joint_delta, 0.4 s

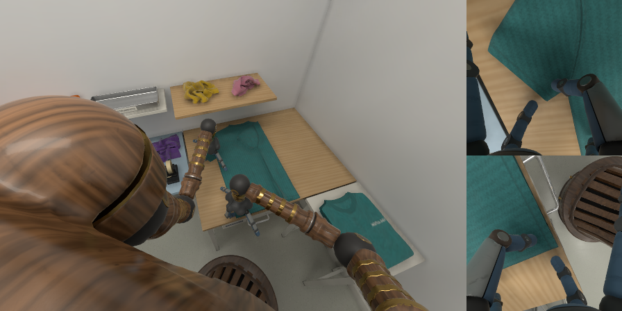R joints 2 42 -92 97 41 -94 -67, 375 208 816, 0 0 -100, -95 31 0, 44, tips 0 -32 179, 146 0 158, 0 32 179, -146 0 158. L joints 58 16 -34 94 2 -103 148, 565 562 816, 2 14 -99, 99 -14 0, 43, tips 0 31 179, 146 0 158, 0 -32 179, -146 0 158. Torso joints 461. Base. Head 35 52. Camera 97 46 1698, 50 35 -79, 57 -82 0

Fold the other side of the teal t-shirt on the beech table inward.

R500494494487493514495500t500501500i500500500m500499500r500500500 L489521510455519516512499t500500500i500500500m500501500r500500500 B500500500
